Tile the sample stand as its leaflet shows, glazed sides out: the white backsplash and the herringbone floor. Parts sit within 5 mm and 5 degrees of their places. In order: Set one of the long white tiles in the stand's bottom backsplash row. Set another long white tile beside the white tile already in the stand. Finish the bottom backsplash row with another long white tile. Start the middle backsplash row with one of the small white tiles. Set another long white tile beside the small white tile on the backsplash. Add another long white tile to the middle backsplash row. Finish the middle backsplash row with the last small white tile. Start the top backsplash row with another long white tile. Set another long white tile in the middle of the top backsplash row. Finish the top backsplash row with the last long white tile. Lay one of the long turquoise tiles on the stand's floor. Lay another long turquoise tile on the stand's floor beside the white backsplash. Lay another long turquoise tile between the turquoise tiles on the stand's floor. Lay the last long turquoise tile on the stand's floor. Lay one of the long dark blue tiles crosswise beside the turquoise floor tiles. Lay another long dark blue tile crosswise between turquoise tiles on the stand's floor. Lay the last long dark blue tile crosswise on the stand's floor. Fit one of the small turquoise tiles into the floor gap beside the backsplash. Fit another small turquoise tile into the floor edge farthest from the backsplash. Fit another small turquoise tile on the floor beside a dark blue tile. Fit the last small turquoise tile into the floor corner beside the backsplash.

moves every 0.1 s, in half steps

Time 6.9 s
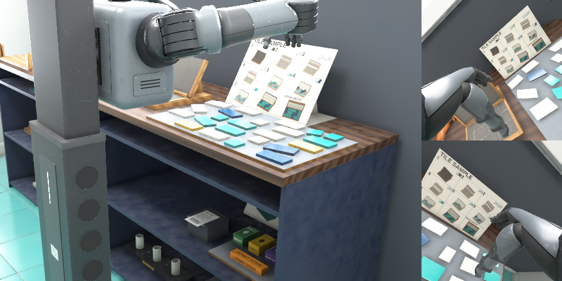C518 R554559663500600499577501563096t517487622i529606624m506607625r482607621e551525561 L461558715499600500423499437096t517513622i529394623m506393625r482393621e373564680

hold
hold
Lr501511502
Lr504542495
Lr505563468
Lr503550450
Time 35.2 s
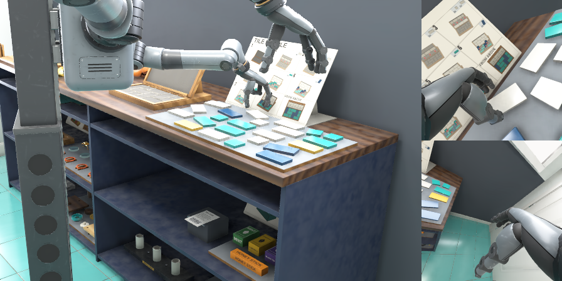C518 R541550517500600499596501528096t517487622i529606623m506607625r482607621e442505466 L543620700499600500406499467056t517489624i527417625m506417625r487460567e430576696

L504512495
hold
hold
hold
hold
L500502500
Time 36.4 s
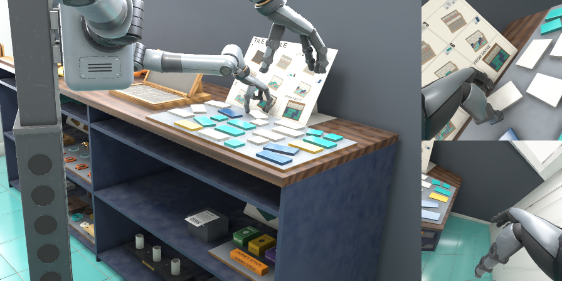C518 R541550517500600499596501528096t517487622i529606623m506607625r482607621e442505466 L543625699499600500405499468056t517489624i527417625m506417625r487460567e430577695

L499526502
L500516500
hold
Lt500497500i500503500m500503500
Lt500492500i499508500m500508500
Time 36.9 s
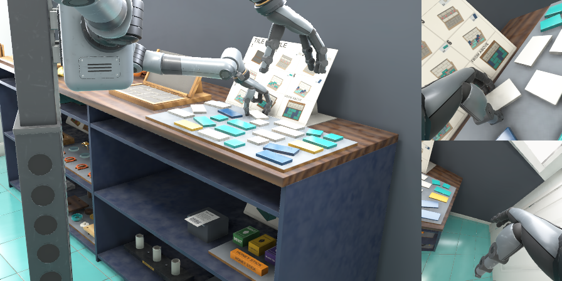C518 R541550517500600499596500528096t517487622i529606623m506607625r482607621e442505466 L543627699499600501405500468055t517490624i527419625m506418625r487460567e430578694

Lt500488500i499512500m500512500
L499506502t500488500i499512500m500512500
Lt501499500i500500499m500500499
Lt501494499i500500499m500500499r500500499
Lt501490498i500502499m500502498r500500497
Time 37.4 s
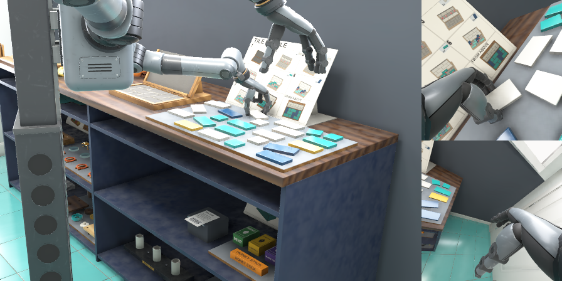C518 R541550517500600499596501528096t517487622i529606623m506607625r482607621e442505466 L543627699499600501405499468047t516488624i526424624m506424624r487460566e430578694

Lt501488499i500504500m500504499
Lt501488499i500506500m500505499r500500497
Lm500506499r500500497
Lr500500497
Lr500500497
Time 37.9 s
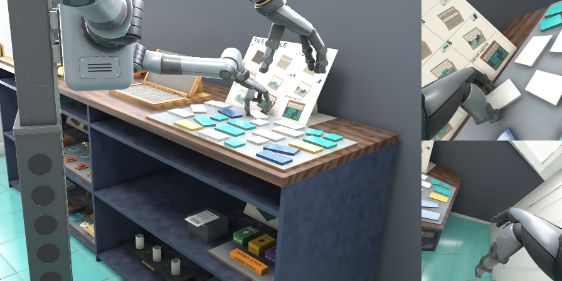C518 R541550517500600499596501528096t517487622i529606623m506607625r482607621e442505466 L543627699500600501405500468046t517486623i526424625m506424624r487460561e430578694

hold
Lr500499497
L497494501
L497474503
L478452512502502494500r500499499
L446440527507506488500e430472534
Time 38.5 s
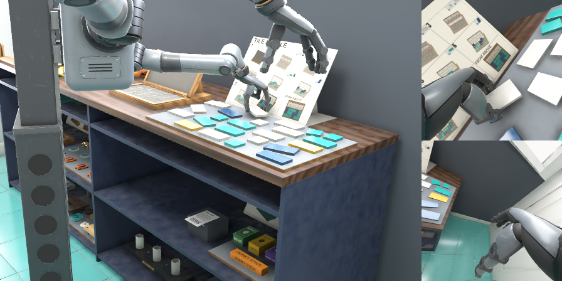C518 R541551517499600499596501528096t517487622i529606623m506607625r482607621e442505466 L541622700501600501405501469046t517486623i526424625m506424624r487458558e427577696

L417450539509510482500
L406462546510514476500
L402474549510512471500
L400476548510508470500
L402478549510502470500
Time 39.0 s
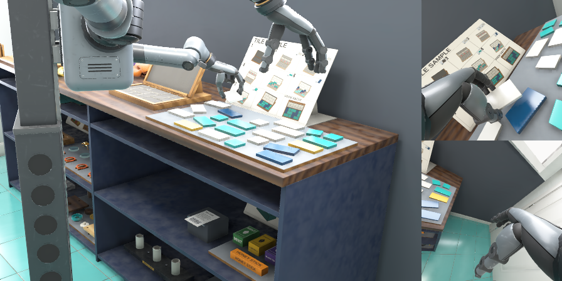C518 R541550517500600499596501528096t517487622i529606623m506607625r482607621e442505466 L517612712524597510406526479046t517486623i526424625m506424624r487458557e393568699

L402480550510498470500
L402484555510492470500
L403488562508486469500
L407490564508482469500
L411494563510480470500
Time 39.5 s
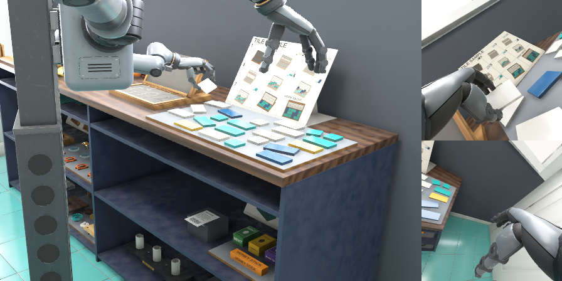C518 R541550517500600499596501528096t517487622i529606623m506607625r482607621e442505466 L492607727550584521419554476046t517486623i526424625m506424624r487458557e366571681

L416498563510476471500
L424502560509472473500
L433502559510472476500
L438502557510472476500
L442506556508472480500
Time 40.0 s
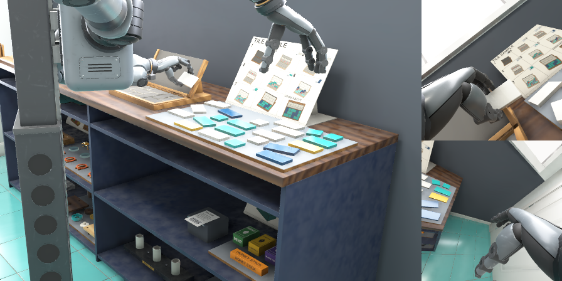C518 R541550517500600499596501528096t517487622i529606623m506607625r482607621e442505466 L472606744561567542442574465046t517486624i526424625m506424624r487458557e364586657

L446510562509472482500
L462514560507478488500
L487516549
L502512533501496498500
L505506515
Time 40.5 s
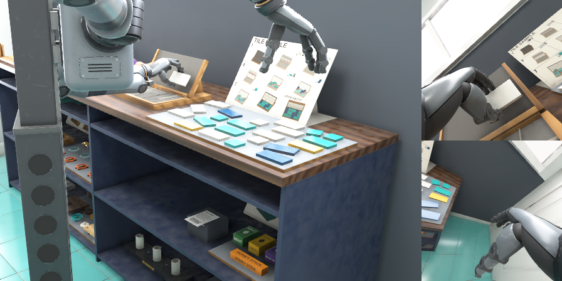C518 R541550517500600499596501528096t517487622i529606623m506607625r482607621e442505466 L465609759560559554455581461046t517486624i526424625m506424624r487458557e373593654

hold
L501500498
hold
Lt500488499i500506499r500499499
hold
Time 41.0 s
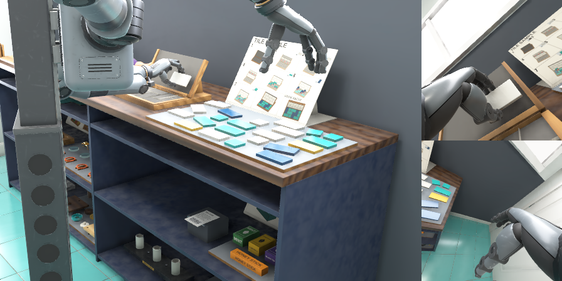C518 R541550517500600499596501528096t517487622i529606623m506607625r482607621e442505466 L465609759560559554455581461046t516486624i526424625m506424624r486458557e374594654

hold
hold
L508504501497502501500
L517512505495504502500
L520514508
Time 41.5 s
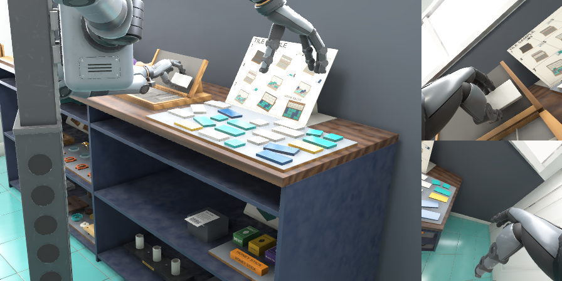C518 R541550517500600499596501528096t517487622i529606623m506607625r482607621e442505466 L467611759560561552454579460046t515487624i526425625m506424624r486457556e374593656

L518510509497500501500t501491499i500504499m500504499
L511504505t500497500i500501500m500501500
Lt500501500i500499500m500499500
L498500499t500501500i500499500
Lt500501500i500498500m500498500
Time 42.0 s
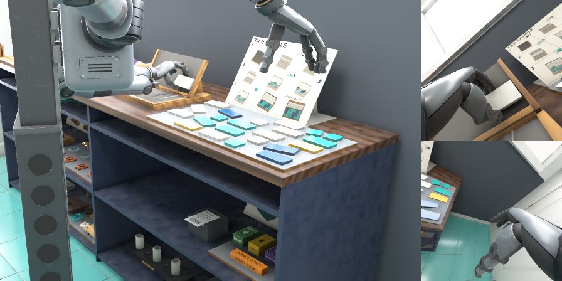C518 R541550517500600499596501528096t517487622i529606623m506607625r482607621e442505466 L469612761560562551454579459049t515489624i526424625m506423625r486457556e376594658

Lt500502500i500497500m500497500
Lt500503500i500496500m500496500
hold
Lt501501500i500499500m500499500
hold
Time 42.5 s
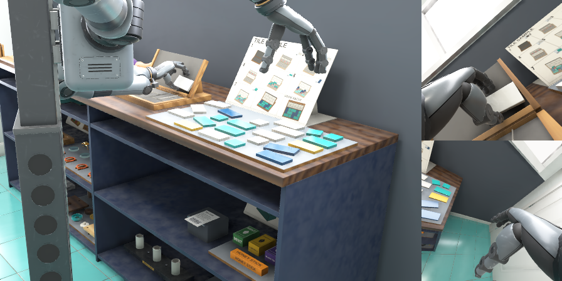C518 R541550517500600499596501528096t517487622i529606623m506607625r482607621e442505466 L469612761560562551454579459056t515493624i527420625m506419625r486457556e376594658

hold
L504498495t501499500
L506498490
L507498488
L505496487t501498500
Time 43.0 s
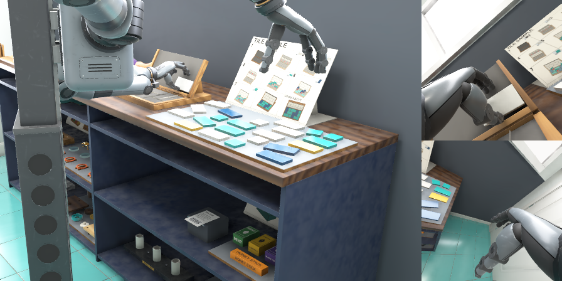C518 R541550517500600499596501528096t517487622i529606623m506607625r482607621e442505466 L470612759560562551454579459056t516492623i527420625m506419625r486457556e377595656

L499496487t500497500i500498500m500499500r500502504
L493494486t500497500r500503506
L486484481r500502507
L483476473499500502500t501500500i500498500m500498500r500501506
L500474459492500510500r500500504
